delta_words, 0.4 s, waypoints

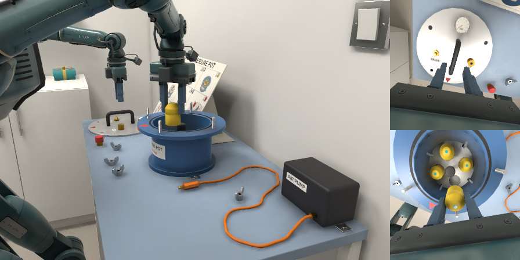R -58 226 846, 0 100 -1, 91 0 -41, 39. L -288 285 1224, 0 100 0, 37 0 -93, 36. Base. Camera 402, 0 32 95, 100 0 0

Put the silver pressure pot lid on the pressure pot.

R right 2 down 59 away 3 tipaway 0 close 5 L left 1 down 42 away 2 cw 1 B500500500
